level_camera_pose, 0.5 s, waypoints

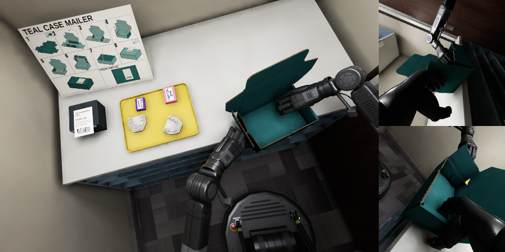R 315 827 346, -10 97 21, -94 -2 -35, 77, tips 15 1 125, 22 93 125, 4 92 125, -12 93 122, -28 94 107. L 66 764 198, 2 78 63, -80 39 -46, 53, tips 15 -13 124, 21 -81 126, 4 -80 126, -13 -82 121, -28 -84 109. Base. Camera 1704, -10 94 32, 99 10 0
R579707337490597521406498465077t500500500i500500500m500500500r500500500l500500500 L517691300502578563420539454053t500500500i500500500m500500500r500500500l500500500 B500500500

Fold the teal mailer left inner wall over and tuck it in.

R579709336491597522406499465074t501502500i501498501 L530683311496585553412522459038t501492499i500505500m500504500r500503500l500502500
